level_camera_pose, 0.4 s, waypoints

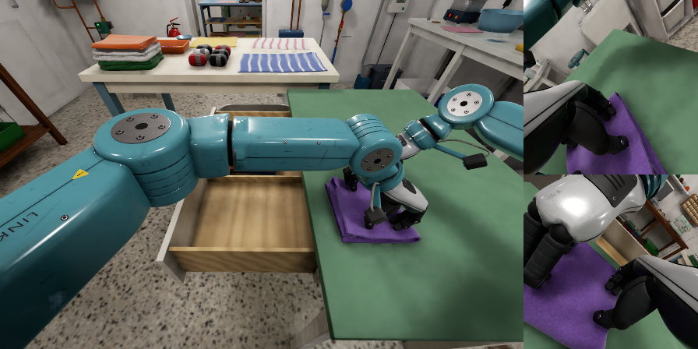R 253 368 320, 0 100 0, -100 0 4, 40, tips 15 19 124, 21 74 126, 4 74 125. L 253 369 215, 0 100 0, -100 0 -3, 40, tips 15 -19 124, 21 -74 125, 4 -74 125. Base. Head 0 46. Camera 1218, 0 72 70, 100 0 0
R563592330500600500400500504040t500500500i500500500m500500500 L563592304500600500400500497040t500500500i500500500m500500500 B500500500 E500500

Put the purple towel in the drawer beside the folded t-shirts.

R560592330500600500400500504041i500501500 L560593304500600500400500497040t499500500 E499500
